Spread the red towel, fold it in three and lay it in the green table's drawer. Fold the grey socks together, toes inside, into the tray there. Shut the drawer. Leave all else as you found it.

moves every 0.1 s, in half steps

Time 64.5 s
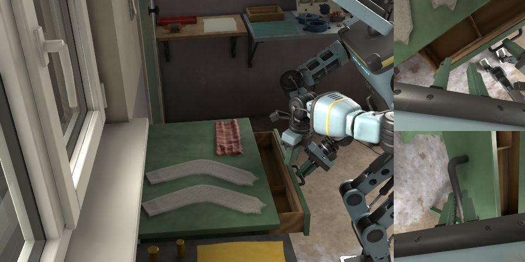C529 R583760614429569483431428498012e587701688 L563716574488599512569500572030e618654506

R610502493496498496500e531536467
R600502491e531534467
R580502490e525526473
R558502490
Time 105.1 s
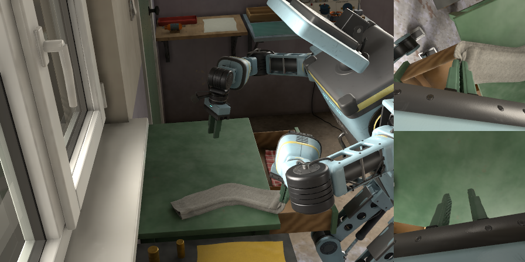C529 R502716624484598492457500590031e551676692 L553733544486599509417483553003e551661464

L492468515500496498500e492480515
L467466525498492496500e485474525
Re498494500 L450468531493486489500
L440472536492480483500
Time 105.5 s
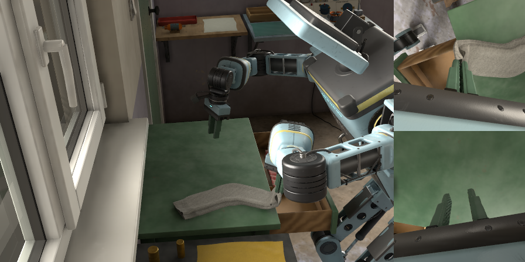C529 R503716624485598492457500590031e551675693 L549726548490599506413489548003e548656469

R500498502500500500500 L434480537492476481500
L430500533494472481500
R500500500 L425514528496472485500
L423530524495476489500
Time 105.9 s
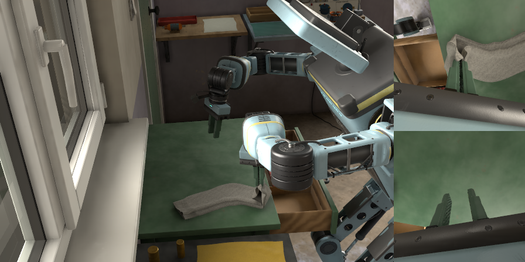C529 R503716624485598492457500590031e551675693 L533725555503600500405503530003e544657480

L430540518497480494500
L442546514498488498500
L455544509500494500500
L471534505
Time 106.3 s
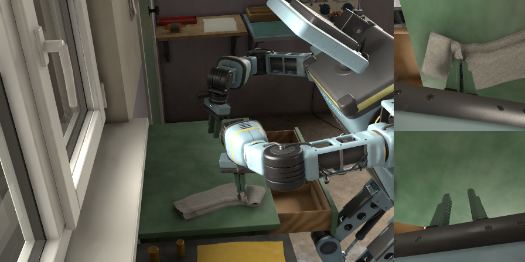C529 R502716624485598492457500590031e551675693 L521734559507600498402507520003e541663487

L484522502
L492512501
hold
hold
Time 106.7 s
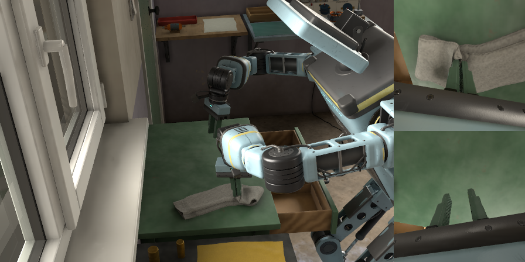C529 R502716624485598492457500590031e551675693 L518737559507600499402507520003e541665489

hold
L500500500500500500517
hold
L498500502e500492502
L496500502
L492500501
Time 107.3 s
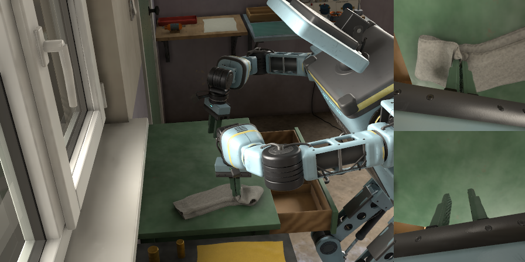C529 R502716624484598492457500590031e551674693 L518737559507600499402507520003e541664489

L484500502
L471498505
L459492510
L449482510500500500512
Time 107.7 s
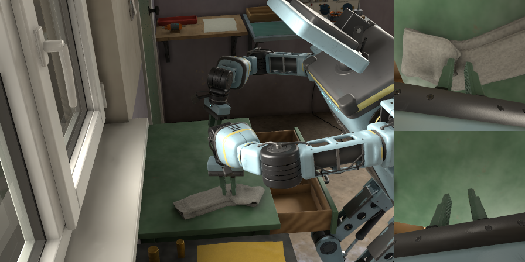C529 R502716624485598492457500590031e551675693 L511736561507600499402507520027e540665492

L441472506500496500500
L436466499502488500500
L430472482504476500500
L425484466504464500500e499494506
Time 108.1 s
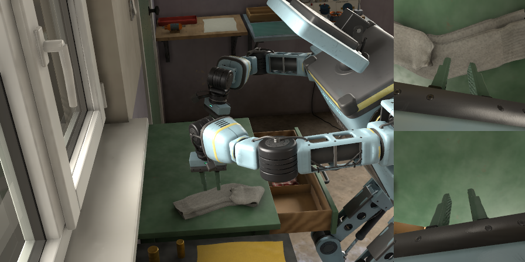C529 R503716624485598492457500590031e551675693 L496729559507600501401507508032e539664497

L421494451504454498500e502498502
L419498447506450499500e499504506
L423502449506450501500
L431502454504454500500
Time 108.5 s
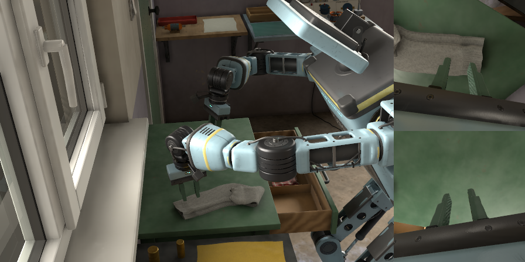C529 R502716624485598492457500590031e551675693 L479729548506600508404508472032e539664499

L448500464504464500500
L466502476502476500500
L483500490
L494500497
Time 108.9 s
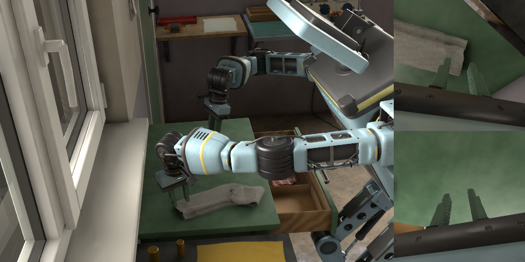C529 R502716624485598492457500590031e551675693 L473729544506599510410509458032e539666504

hold
hold
L498508504502500502504
L497518512506500503500
L498530516508500503500
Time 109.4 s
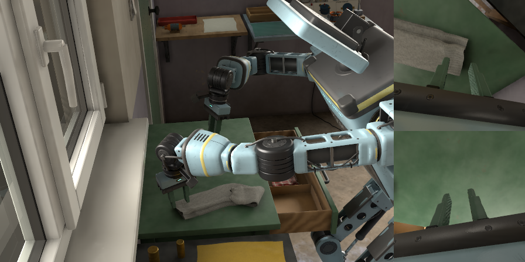C529 R502716624485598492457500590031e551675693 L473731545504599512409509459036e539667504

L498538518506500505500
L497538512504500502500
L497532506
L498524500
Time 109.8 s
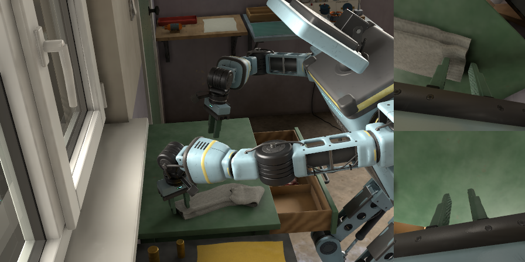C529 R502716624485598492457500590031e551675693 L472739547503599515409509459036e539672506

L500516500
L500508500
hold
hold
L502506500500500500493
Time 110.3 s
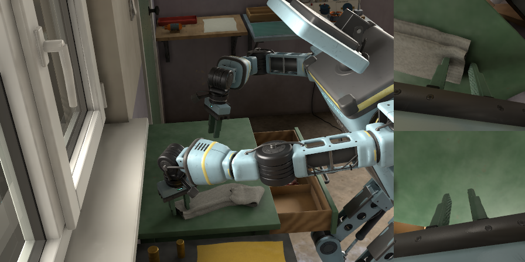C529 R503716624484598492457500590031e551675693 L472740547503599515409508459036e539673506

hold
hold
L500506500500500500497
hold
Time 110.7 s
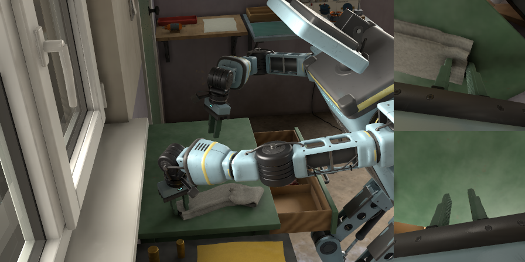C529 R503716624485598492457500590031e551675693 L472740547502599515409508459027e539673506

hold
L500506500500500500492
L504506502502500498500
L506506503502500496492
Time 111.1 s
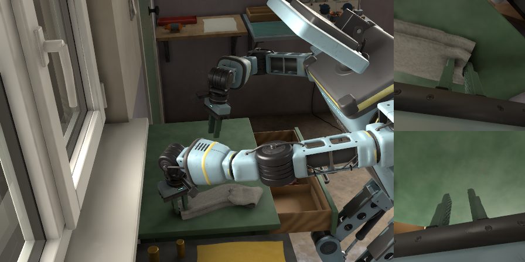C529 R503716624485598492457500590031e551675693 L473740548503599515409509459019e539673506

L506506503503500494500
L506506503503500494495
L508506503503500494500
L508508503503502494500
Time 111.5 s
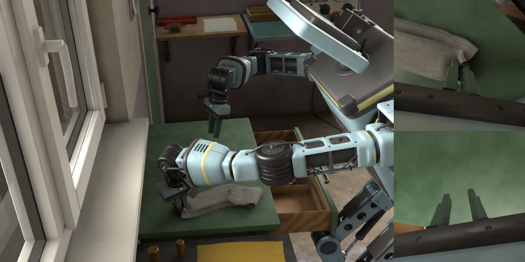C529 R503716624485598492457500590031e551675693 L474740548507598517410513459007e539673507

L508508505503502494500
L510508505503500494500
L510508505503500494500
L508508503
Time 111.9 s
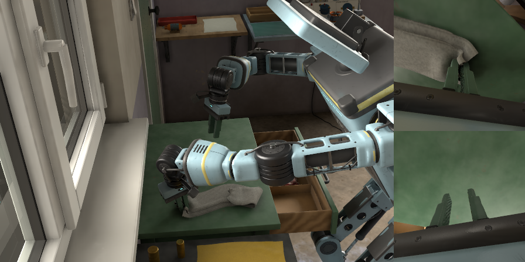C529 R503716624485598492457500590031e551675693 L475740549510598519410517460006e540674509

hold
L504508500500500498500
hold
hold
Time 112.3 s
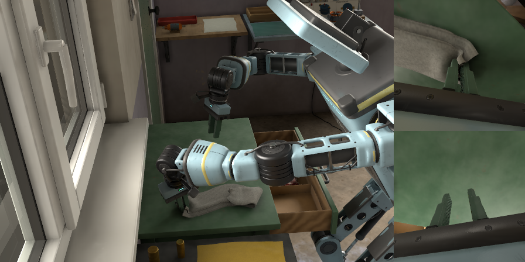C529 R503716624485598492457500590031e551675693 L475740549511597520410518460006e540674509

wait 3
L502506500
L502502500498502502500
L504494502498502504500
L510478503495506511500e499476450
L513462505494510519495e499462434
